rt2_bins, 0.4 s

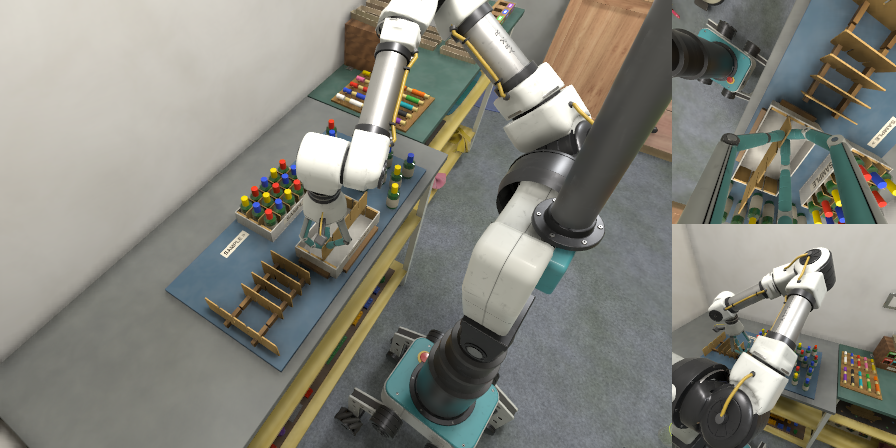R 376 70 922, 7 -9 -99, 100 8 6, 1, tips 0 -4 199, 6 6 200, -6 6 200. Base. Camera 45 449 1666, 38 -47 -80, -78 -62 0

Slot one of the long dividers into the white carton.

0 128 128 125 136 129 128 252 128 128 128 128 128 128 128 128 128 128 128 128
